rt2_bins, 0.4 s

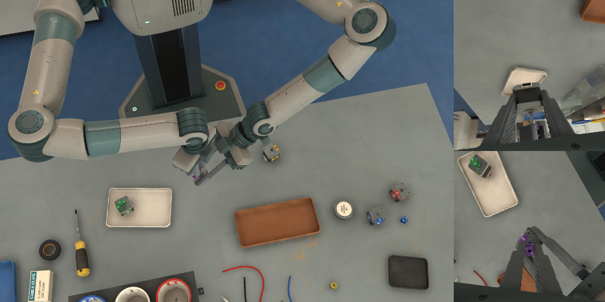R 556 -47 995, 0 0 -100, -66 75 0, 17. L 554 -47 942, 13 -73 -67, 98 17 0, 41. Base. Camera 1046 -113 2270, -37 11 -92, 30 95 0

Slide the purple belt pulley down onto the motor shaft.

0 128 128 124 128 128 128 254 128 128 128 128 128 128 252 128 128 128
